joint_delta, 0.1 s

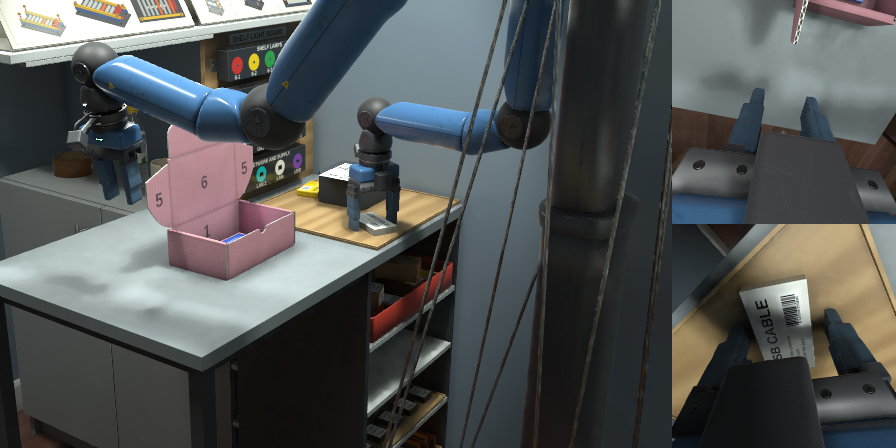R joints 3 -6 97 0 -91 -156, 393 -235 20, 0 0 -100, 47 88 0, 81. L joints 9 29 76 9 -107 -93, 596 264 170, -1 -16 -99, -100 -5 2, 41. Torso joints 838. Base. Camera -482 1263 627, 51 -79 -33, -84 -55 2

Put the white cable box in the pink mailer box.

R500499502500502500500 B500500500
